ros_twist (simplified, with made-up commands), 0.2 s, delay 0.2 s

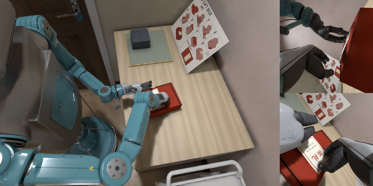R 545 24 908, -1 -1 -100, 91 42 -1, 37, tips 15 22 124, 21 74 125, 4 72 125. L 489 130 933, 67 51 -54, -71 25 -66, 33, tips 15 -23 124, 21 -71 125, 4 -71 125. Base. Camera 413 -300 1704, 5 45 -89, 100 -9 1

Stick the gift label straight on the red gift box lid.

right_twist: {linear: {x: -0.027, y: 0.095, z: -0.006}, angular: {x: 0.01, y: 0.02, z: -0.19}}
right_gripper: {position: 0.041}
right_thumb: {thumb_x: 0.000, thumb_y: 0.000, thumb_z: 0.000}
right_index: {index_x: 0.000, index_y: 0.008, index_z: 0.000}
right_middle: {middle_x: 0.000, middle_y: 0.006, middle_z: 0.001}
left_twist: {linear: {x: 0.004, y: 0.124, z: 0.049}, angular: {x: -0.66, y: -0.16, z: -0.02}}
left_gripper: {position: 0.085}
left_thumb: {thumb_x: 0.005, thumb_y: 0.054, thumb_z: 0.001}
left_index: {index_x: 0.000, index_y: -0.044, index_z: 0.003}
left_middle: {middle_x: 0.000, middle_y: -0.063, middle_z: 0.001}
cmd_vel: {linear: {x: 0.000, y: 0.000}, angular: {z: 0.00}}
